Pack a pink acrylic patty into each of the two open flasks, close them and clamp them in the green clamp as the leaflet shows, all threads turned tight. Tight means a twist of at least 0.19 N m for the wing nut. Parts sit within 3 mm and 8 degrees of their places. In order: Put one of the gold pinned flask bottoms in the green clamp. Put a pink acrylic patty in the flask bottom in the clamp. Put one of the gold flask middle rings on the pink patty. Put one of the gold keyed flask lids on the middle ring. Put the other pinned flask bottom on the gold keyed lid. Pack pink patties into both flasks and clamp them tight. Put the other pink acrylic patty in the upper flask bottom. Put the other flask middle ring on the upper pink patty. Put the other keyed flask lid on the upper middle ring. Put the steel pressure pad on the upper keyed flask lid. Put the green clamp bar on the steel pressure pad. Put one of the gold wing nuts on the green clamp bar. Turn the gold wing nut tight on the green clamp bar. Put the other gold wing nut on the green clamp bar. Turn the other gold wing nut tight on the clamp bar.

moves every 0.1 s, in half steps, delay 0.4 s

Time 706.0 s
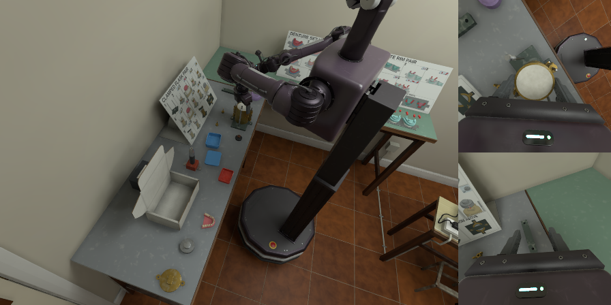C551 R542720582438564546560500580059e654639553 L541733518518598511553500416079e514624447

hold
L497480495
L491460493502500501460
L479442494502492499460
L468436497501484496460
L455442506503476497500
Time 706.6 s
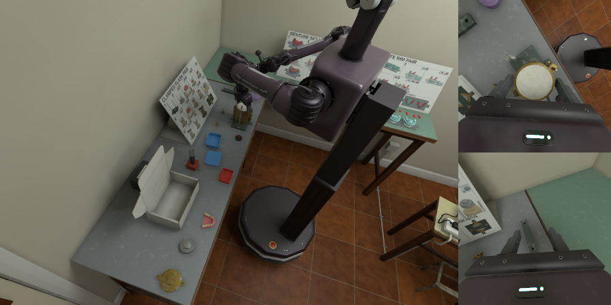C551 R542720582438564546560500580059e654639553 L541732518517598511554500416089e514623447

L448458508503470497460
L449468502505466497462
L453476489504464499500
L462484466506464502500
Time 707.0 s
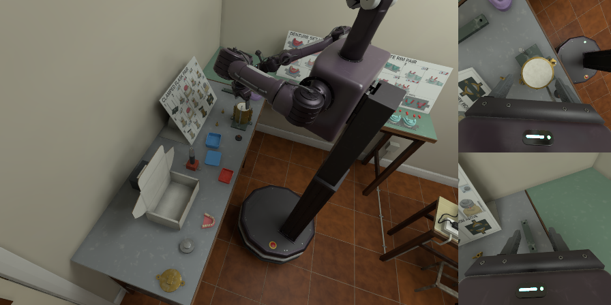C551 R542720582438564546560500580059e654639553 L535720518518597514561500420078e509617441

L467490449507464504500
L472494438507464504500
L474498432507464506500
L476500431507466506500
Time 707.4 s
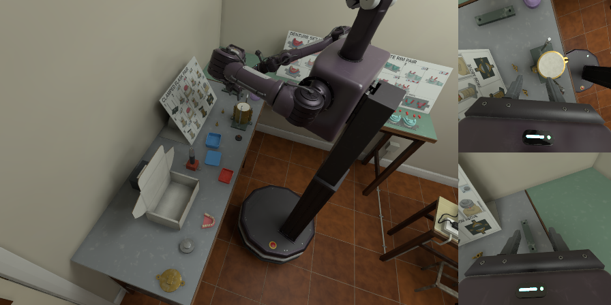C551 R542720582438564545560500580059e654639553 L525714518515597520577501437042e505616435

L476498433507466506500
L474498432507464506500
L474500430507464506500
L475500428505464506500
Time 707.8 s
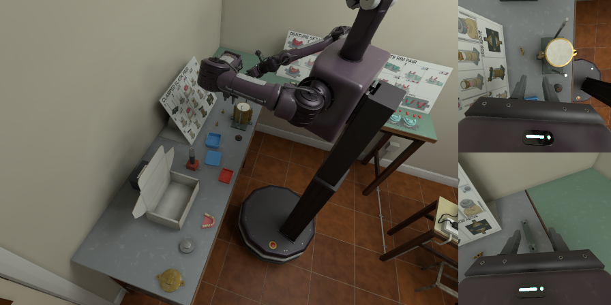C551 R542720581438564546560500580059e654639553 L518713506505596529592507461033e497616420

L475498428505466506500e498496441
L474498430507466506500
L474498430507464506500
L474498430507464506500
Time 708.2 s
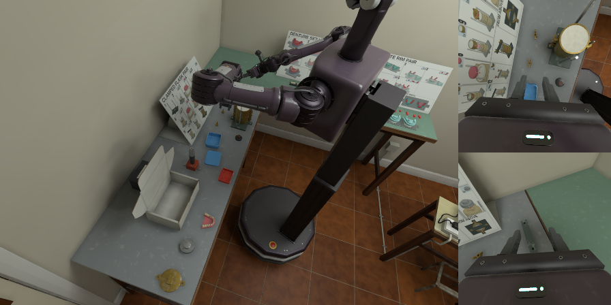C551 R542720582438564546560500580059e654639553 L512713491492594533598513487033e494617404

L475500428507464506500
L475500428507466506500
L475498428507466506500
L475498428505464506500
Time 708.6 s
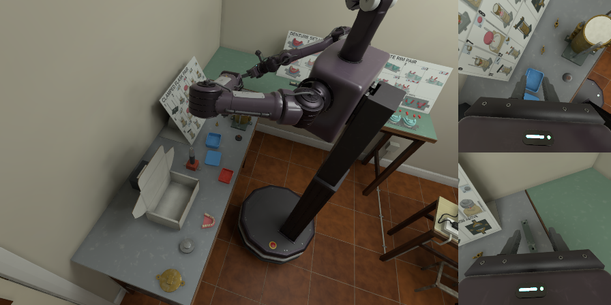C551 R542720582438564546560500580059e654639553 L505712474477591534597517519033e494617386

L475498428505464506500e516502453
L477500429507464506500e518500451
L477498429507464506500
L475498426507466506500
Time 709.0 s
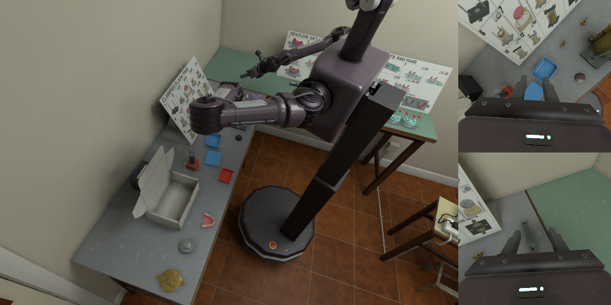C551 R542720582438564546560500580059e654639553 L499712461466589531589519542033e496619375

L475498426507466506500
L477500427507464506500
L477498427507464506500
L477498427505464506500
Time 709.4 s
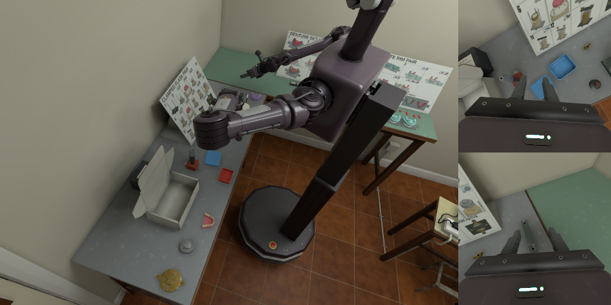C551 R542720581439564546560500580059e654639553 L493712443453585523571520568033e502620359

L477498427504464507500
L475498426506464508500
L477498427507464506500
L478498425507464506500
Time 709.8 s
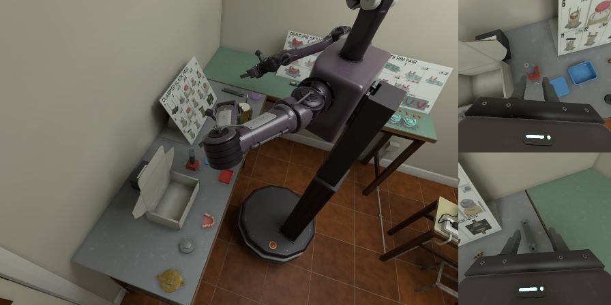C551 R542720581439564546560500580059e654639553 L488712429446583515552518584033e508622349

L478500425507466506500
L478500425507466506500
L480498426507464506500
L480498426505464506500
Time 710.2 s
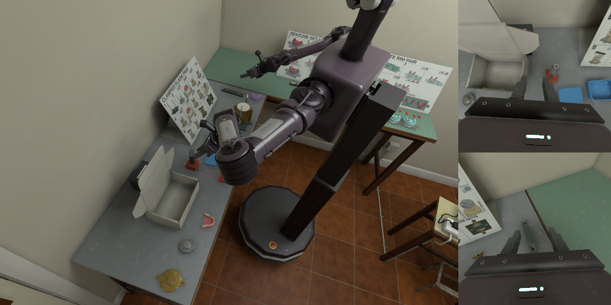C551 R542720581438564546560500580059e654639553 L481711412439579501522516596033e520623338

L480498426505464506500
L482500426507464506500
L484500425504464507500
L486502425504464507500e512506493
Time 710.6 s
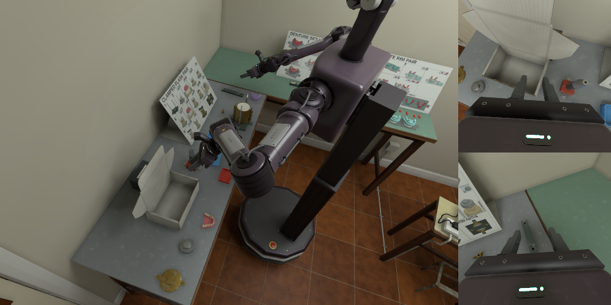C551 R542720581438564546560500580059e654639553 L476711395437577488495511599033e528623332

L488504426502464507500e508510494
L490508426501464504500e498508499
L492510425501464504500e491504502
L497512424500464506500
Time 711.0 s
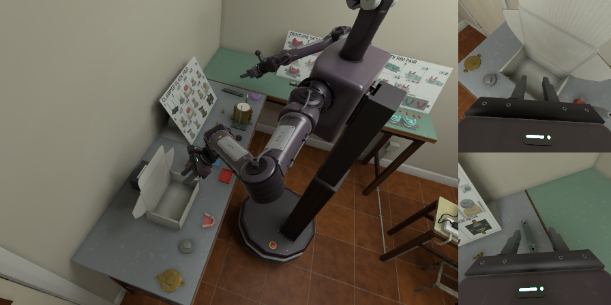C551 R541720581439564546560500580059e654639553 L472711381438575476471507595033e532623329

L501512425498464506500
L503512426496464505500e469492514
L505516426496464505500e465490519
L508520427497464503500e465490521
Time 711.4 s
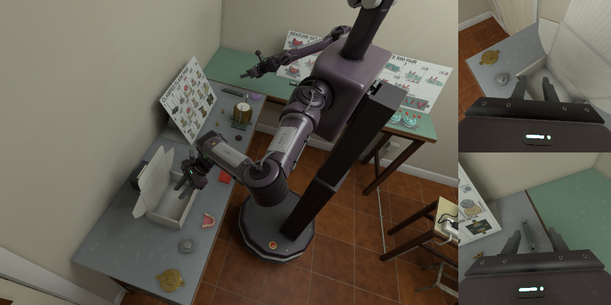C551 R542720581439564546560500580059e654639553 L468714362445573459443503582033e533625328

L508520429495464503500
L510520430495464503500
L512520429494464505500
L512524429494464505500
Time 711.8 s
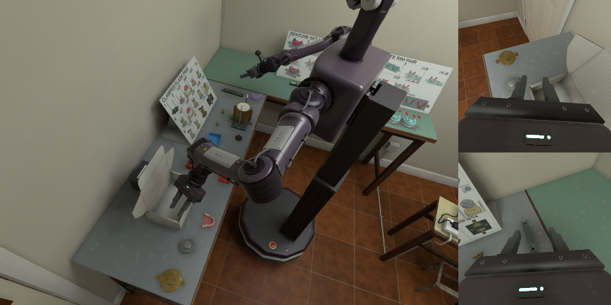C551 R542720581439564546560500580059e654639553 L468717346456570444422501563033e528623331

L512528431495466503500
L505544431496474501500
L501562432498482501500
L498568441499490502500e466526540
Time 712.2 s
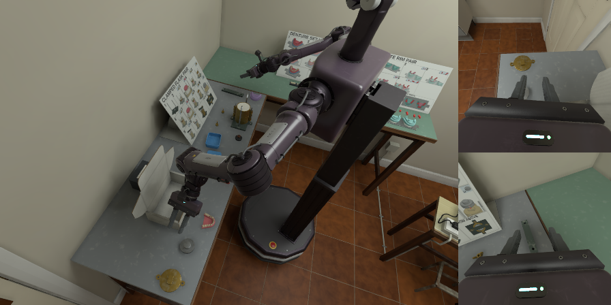C551 R541720581439564546560500580059e654639553 L470723330471567431408501539033e521623336

L496564455e474536534
L498550470
L499532483
L500512492
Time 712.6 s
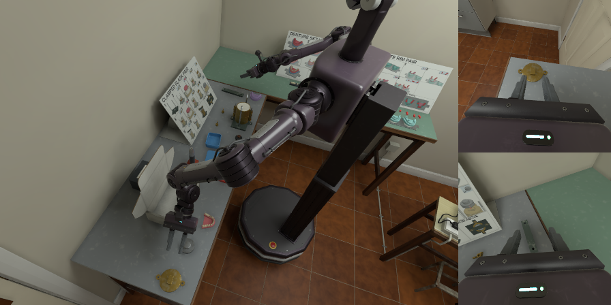C551 R541720581439564546560500580059e654639553 L470732317483564425403500522033e515625342

hold
L502498501
hold
L502500499
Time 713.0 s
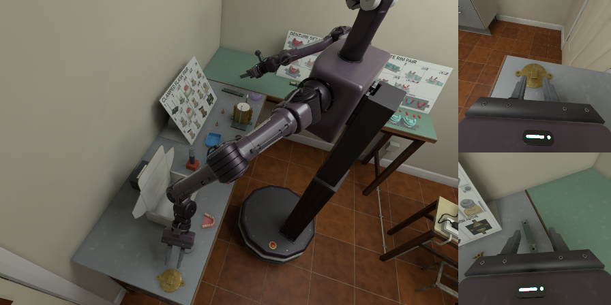C551 R541720581439564546560500580059e654639553 L468744309484564425402500521033e511632348

L501510490
L498520479
L495530465
L495534459e494538519
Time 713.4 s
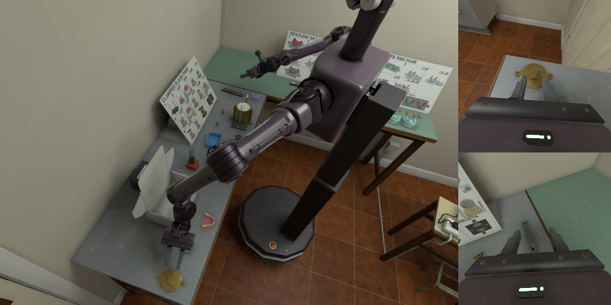C551 R541720581439564546560500580059e654639553 L468745309484564425402500521033e511632348

L497528466
L500518477
L499508489
hold
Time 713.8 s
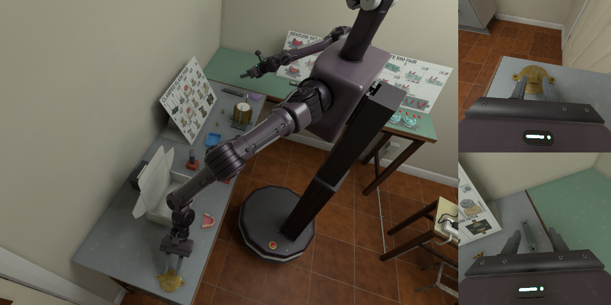C551 R541720581439564546560500580059e654639553 L467750303484564425402500521033e509635351

hold
L504498501500500500467
hold
hold
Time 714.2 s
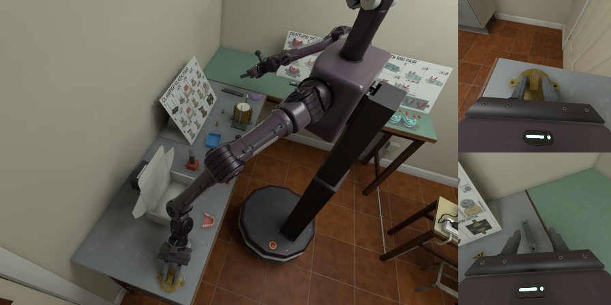C551 R541720581439564546560500580059e654639553 L466754298484564425402500521033e509640353

hold
hold
hold
hold
hold
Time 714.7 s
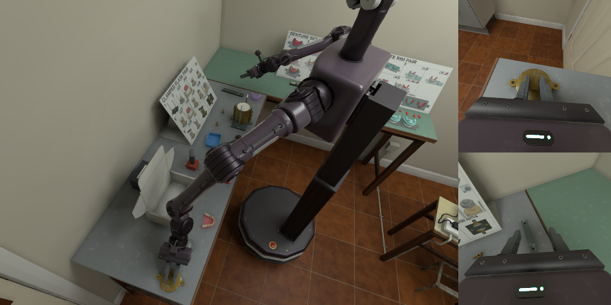C551 R541720581439564546560500580059e654639553 L466754298484564425402500521018e509640353

hold
hold
L503498503
L505498504
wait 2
L502494501
L503478503
L503460503498502501500
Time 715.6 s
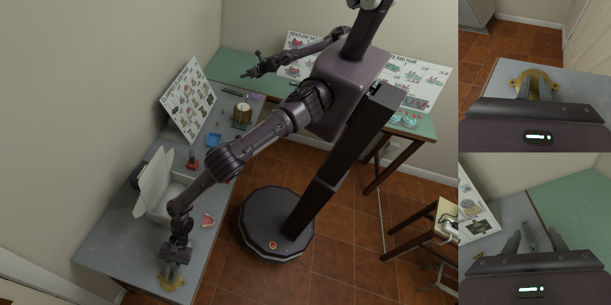C551 R541720581439564546560500580059e654639553 L467754299484564425402500521017e509640353

L505452510498510501500
L508452521500520500500
L510458532500528500500
L512466539500534500500
L513468543500536500500
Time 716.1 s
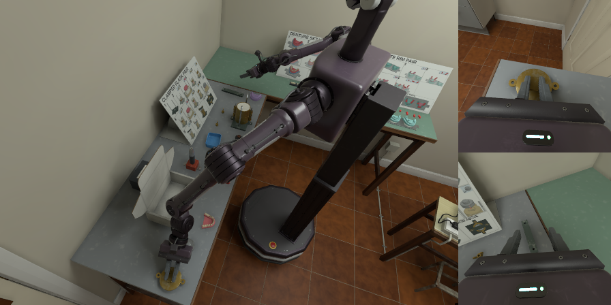C551 R541720581439564546560500580059e654639553 L467749300482564425403500523017e511634348

L512466545500536500500
L511466547500536500500
L511468547499538502500
L512468545499538502500
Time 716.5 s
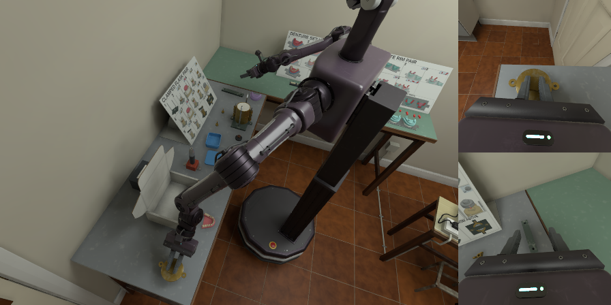C551 R542720581439564546560500580059e654639553 L468742306469564430409500541017e518625339

L514468546500538500500e531464486
L513470549500538500500e523470492
L513470549499538502500
L515472550501538502500
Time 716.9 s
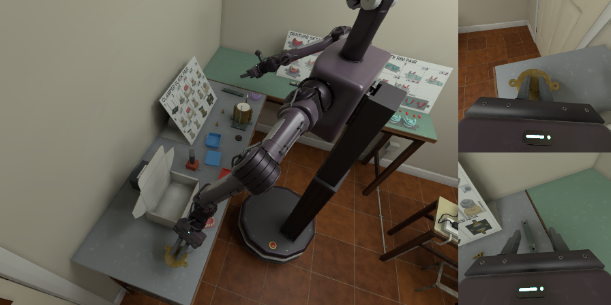C551 R541720581439564546560500580059e654639553 L471734318449564443426500567017e530614331

L515474550500538500500
L514476552500538500500
L516478553499538502500
L518480553499538502500
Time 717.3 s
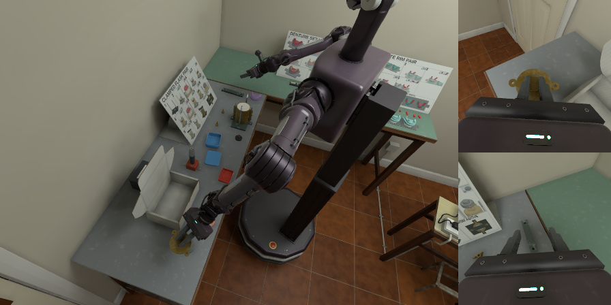C551 R541720581439564546560500580059e654639553 L474728328435564460448500585017e533607330

L519482556502536501500
L519482556502536501500
L519482556499538502500e502494501
L522484554499538502500e504496499
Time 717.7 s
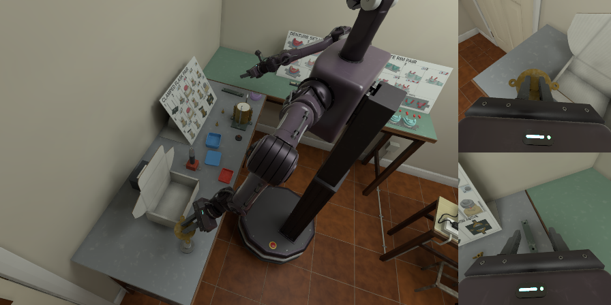C551 R541720581439564546560500580059e654639553 L477723338427564477471500596017e533604331

L521486556500536500500
L523488557500536500500
L523488557502536501500
L521488552502534501500
